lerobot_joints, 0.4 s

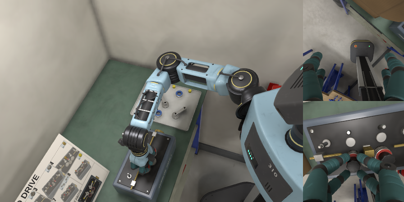R joints 72 53 -79 111 79 -91 -168, 441 -198 1007, 0 0 -100, -70 -71 0, 11, tips 19 -14 131, 19 14 131, -19 14 131, -19 -14 131. L joints 113 51 -86 117 -66 103 -20, 379 163 1217, 0 0 -100, 0 -100 0, 112, tips 19 66 131, 19 -66 131, -19 -66 131, -19 66 131. Torso joints 793. Base. Camera 419 207 1978, -7 -57 -82, -96 25 -10
{"right_j1.pos": 72.2, "right_j2.pos": 52.9, "right_j3.pos": -78.8, "right_j4.pos": 111.2, "right_j5.pos": 78.9, "right_j6.pos": -90.8, "right_j7.pos": -168.2, "right_grip.pos": 10, "right_thumb_x.pos": 18.7, "right_thumb_y.pos": -13.7, "right_thumb_z.pos": 131.2, "right_index_x.pos": 18.6, "right_index_y.pos": 13.7, "right_index_z.pos": 131.1, "right_middle_x.pos": -18.6, "right_middle_y.pos": 14.4, "right_middle_z.pos": 131.2, "right_ring_x.pos": -18.6, "right_ring_y.pos": -14.2, "right_ring_z.pos": 130.8, "left_j1.pos": 113.2, "left_j2.pos": 50.6, "left_j3.pos": -85.5, "left_j4.pos": 117.2, "left_j5.pos": -66.3, "left_j6.pos": 102.6, "left_j7.pos": -20.1, "left_grip.pos": 100, "left_thumb_x.pos": 18.6, "left_thumb_y.pos": 66.1, "left_thumb_z.pos": 131.0, "left_index_x.pos": 18.6, "left_index_y.pos": -66.1, "left_index_z.pos": 131.0, "left_middle_x.pos": -18.6, "left_middle_y.pos": -66.1, "left_middle_z.pos": 131.0, "left_ring_x.pos": -18.6, "left_ring_y.pos": 66.2, "left_ring_z.pos": 131.0, "t1.pos": 793.3, "forward.pos": 0.0, "left.pos": 0.0, "turn_left.pos": 0.0}

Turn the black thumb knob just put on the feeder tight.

{"right_j1.pos": 72.0, "right_j2.pos": 53.0, "right_j3.pos": -78.9, "right_j4.pos": 111.1, "right_j5.pos": 78.7, "right_j6.pos": -90.6, "right_j7.pos": -168.4, "right_grip.pos": 2, "right_thumb_x.pos": 18.7, "right_thumb_y.pos": -8.7, "right_thumb_z.pos": 131.2, "right_index_x.pos": 18.6, "right_index_y.pos": 8.7, "right_index_z.pos": 131.1, "right_middle_x.pos": -18.6, "right_middle_y.pos": 9.4, "right_middle_z.pos": 131.2, "right_ring_x.pos": -18.6, "right_ring_y.pos": -10.2, "right_ring_z.pos": 130.8, "left_j1.pos": 113.2, "left_j2.pos": 50.6, "left_j3.pos": -85.5, "left_j4.pos": 117.1, "left_j5.pos": -66.3, "left_j6.pos": 102.6, "left_j7.pos": -20.2, "left_grip.pos": 100, "left_thumb_x.pos": 18.6, "left_thumb_y.pos": 66.1, "left_thumb_z.pos": 131.0, "left_index_x.pos": 18.6, "left_index_y.pos": -66.1, "left_index_z.pos": 131.0, "left_middle_x.pos": -18.6, "left_middle_y.pos": -66.1, "left_middle_z.pos": 131.0, "left_ring_x.pos": -18.6, "left_ring_y.pos": 66.2, "left_ring_z.pos": 131.0, "t1.pos": 793.3, "forward.pos": 0.1, "left.pos": 0.0, "turn_left.pos": 0.0}
